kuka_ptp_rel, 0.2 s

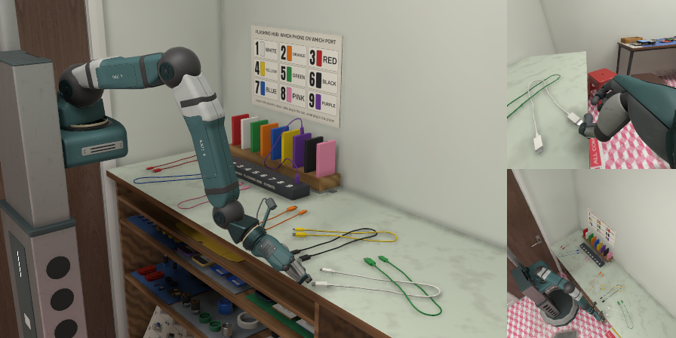R joints 70 72 94 -43 58, 321 -602 33, 65 -30 -70, -38 -92 4, 12, tips 17 28 106, 18 66 108, 6 44 74. Torso joints 741. Base. Camera -550 -1573 732, 56 76 -32, 80 -60 -1

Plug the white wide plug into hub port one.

PTP_REL {A1 -1.46, A2 2.51, A3 -4.67, A4 2.12, A5 0.07}
GRIP(11.6)
